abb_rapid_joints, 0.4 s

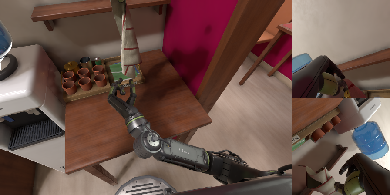R joints 18 16 -63 125 -58 -51 -34, 440 14 190, 93 -27 27, 28 96 -1, 11, tips 15 28 124, 15 65 125, 6 44 74, -10 40 66, -22 39 59. L joints 139 -1 -113 86 73 -95 115, 545 0 414, 54 18 -82, -66 -52 -55, 0, tips 15 -40 124, 17 -54 125, 6 -45 63, -10 -43 56, -22 -42 51. Torso joints 374. Base. Head -8 52. Camera 96 -11 536, 61 -9 -79, -14 -99 0
T_ROB_R: MoveAbsJ [18.1,16.2,-63.4,124.9,-58.1,-51.3,-34.1], vmax, fine, tool0;
T_ROB_R: g_MoveTo 11.0;
T_ROB_R: Set_thumb [14.7,28.4,124.1];
T_ROB_R: Set_index [15.5,64.9,125.2];
T_ROB_R: Set_middle [5.8,44.0,74.2];
T_ROB_R: Set_ring [-10.0,40.5,65.7];
T_ROB_R: Set_little [-21.6,39.0,59.3];
T_ROB_L: MoveAbsJ [138.6,-1.4,-112.8,86.1,72.6,-94.7,115.2], vmax, fine, tool0;
T_ROB_L: g_MoveTo 0.0;
T_ROB_L: Set_thumb [15.3,-39.6,123.7];
T_ROB_L: Set_index [16.9,-54.0,124.7];
T_ROB_L: Set_middle [6.4,-44.9,63.1];
T_ROB_L: Set_ring [-10.4,-43.1,55.6];
T_ROB_L: Set_little [-21.9,-42.2,50.9];
Set_torso [374.2];
Set_base [0.0,0.0,0.0];
Set_head [-8.0,52.0];

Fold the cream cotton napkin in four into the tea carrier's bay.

T_ROB_R: MoveAbsJ [18.4,13.2,-63.2,123.7,-58.9,-54.0,-35.9], vmax, fine, tool0;
T_ROB_R: g_MoveTo 10.9;
T_ROB_R: Set_thumb [15.7,29.4,124.1];
T_ROB_R: Set_index [14.8,64.8,125.2];
T_ROB_R: Set_middle [5.7,44.0,73.7];
T_ROB_R: Set_ring [-10.1,40.6,65.0];
T_ROB_R: Set_little [-21.2,39.4,58.7];
T_ROB_L: MoveAbsJ [135.1,-2.5,-109.7,81.9,71.2,-100.8,117.2], vmax, fine, tool0;
T_ROB_L: Set_thumb [16.5,-51.0,119.8];
T_ROB_L: Set_index [17.9,-44.1,121.0];
T_ROB_L: Set_middle [6.4,-44.8,63.0];
T_ROB_L: Set_ring [-10.6,-42.8,55.6];
T_ROB_L: Set_little [-21.5,-42.1,50.9];
Set_head [-8.1,52.0];
